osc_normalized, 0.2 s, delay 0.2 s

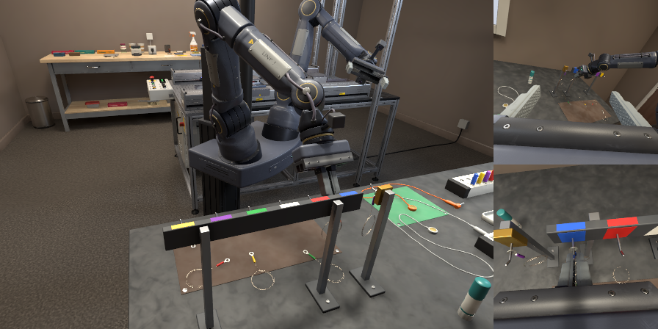R 521 -430 195, 52 -35 -78, -56 -83 0, 3. L 402 73 356, 35 -94 -7, -88 -35 32, 110. Camera 671 -926 525, -53 72 -46, 80 60 2

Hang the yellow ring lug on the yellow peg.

[0.000, 0.000, 0.000, 0.000, 0.000, 0.000, 0.64, 0.000, 0.000, 0.000, 0.000, 0.000, 0.000, -1.00]
